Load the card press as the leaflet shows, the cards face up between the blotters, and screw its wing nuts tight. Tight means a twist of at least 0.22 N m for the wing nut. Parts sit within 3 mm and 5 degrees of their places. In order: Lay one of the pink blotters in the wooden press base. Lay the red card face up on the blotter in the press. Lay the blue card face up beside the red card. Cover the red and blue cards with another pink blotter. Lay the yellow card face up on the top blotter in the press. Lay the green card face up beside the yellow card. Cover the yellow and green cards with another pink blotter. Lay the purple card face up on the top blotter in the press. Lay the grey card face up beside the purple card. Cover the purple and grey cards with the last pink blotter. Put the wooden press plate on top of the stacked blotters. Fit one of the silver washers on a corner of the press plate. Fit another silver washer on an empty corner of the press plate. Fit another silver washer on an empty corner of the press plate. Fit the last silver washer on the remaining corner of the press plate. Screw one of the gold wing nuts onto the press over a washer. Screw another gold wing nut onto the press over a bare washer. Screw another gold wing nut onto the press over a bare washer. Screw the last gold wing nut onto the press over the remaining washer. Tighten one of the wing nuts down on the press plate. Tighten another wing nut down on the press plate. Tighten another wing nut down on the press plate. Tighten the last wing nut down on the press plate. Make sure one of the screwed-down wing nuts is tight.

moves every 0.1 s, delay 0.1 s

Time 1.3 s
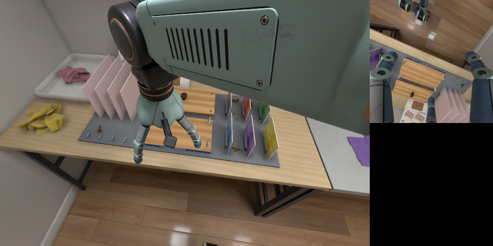C552 R485590308499600500402499522142t500418647i571541647m429541647e543511244

hold
R500497500
R500489501e500490500
R500481501e499480500
R501476502e499475499
R501477501500500500500e499476499
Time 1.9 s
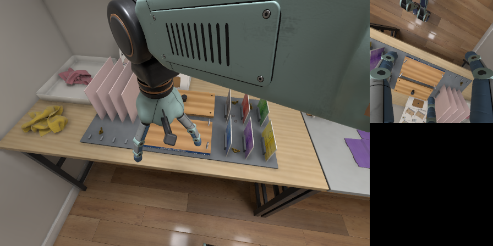C552 R486589309499600500402499522142t500418647i571541647m429541647e542511244

R500479499e499476499
R499486499e498476501
R500497500
R500501500
hold
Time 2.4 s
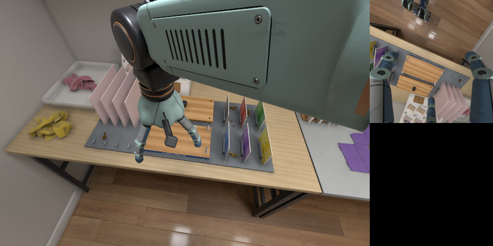C552 R486592308500600500402500522142t500418647i571541647m429541647e542510244

hold
hold
hold
hold
hold
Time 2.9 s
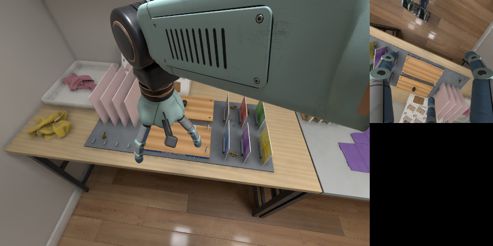C552 R486591309499600500402499522142t500418647i571541647m429541647e542510244

hold
hold
hold
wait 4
B501503500
B503507501
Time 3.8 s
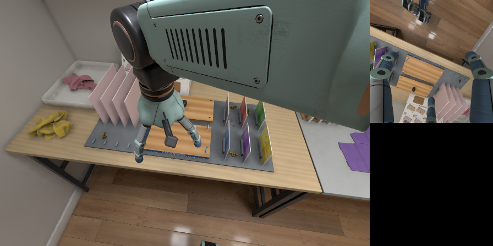C552 R486591309499600501402499522142t500418647i571541647m429541647e542510245

B506512502
B508516503
B509520504
B511524504
B512528505
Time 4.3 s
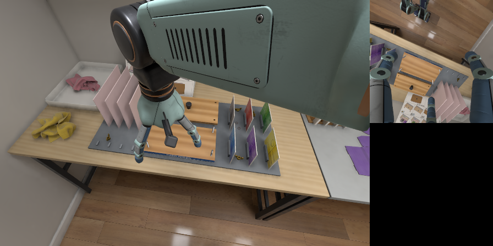C552 R486591309499600501402499522142t500418647i571541647m429541647e542510245

B514531506
B515533506
B516534506
B516536506
B517538507
